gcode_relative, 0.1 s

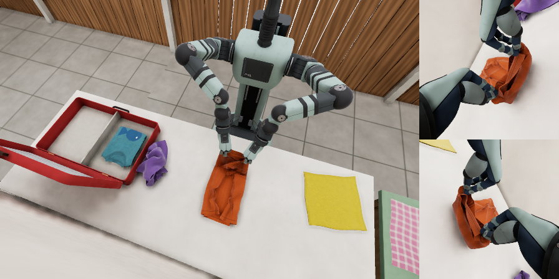R 534 -23 142, 0 1 -100, 91 42 1, 0, tips 11 37 103, 17 39 104, 2 47 106, -11 38 102. L 539 78 142, 1 -1 -100, -93 36 -1, 0, tips 10 -37 103, 17 -36 103, 3 -45 105, -11 -38 102. Base. Camera 991 53 1082, -46 -16 -87, -33 94 0

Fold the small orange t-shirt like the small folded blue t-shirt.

T1 G91 G1 X1.0 Y-0.1 Z0.5
T2 G91 G1 X1.2 Y-0.1 Z0.3
